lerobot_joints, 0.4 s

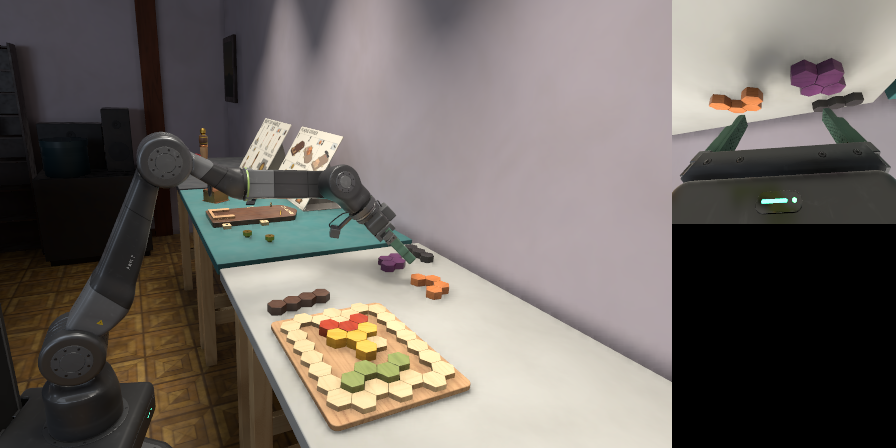R joints -16 34 59 -15 44 22, 771 93 887, 70 1 -71, -2 100 0, 110. Torso joints 136. Camera 470 -857 1245, 14 95 -29, 99 -14 3
{"j1.pos": -15.8, "j2.pos": 34.1, "j3.pos": 59.2, "j4.pos": -15.3, "j5.pos": 44.0, "j6.pos": 21.7, "grip.pos": 100, "t1.pos": 136.0}

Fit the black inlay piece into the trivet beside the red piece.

{"j1.pos": -18.3, "j2.pos": 44.1, "j3.pos": 41.4, "j4.pos": -4.4, "j5.pos": 49.7, "j6.pos": 6.2, "grip.pos": 100, "t1.pos": 136.0}
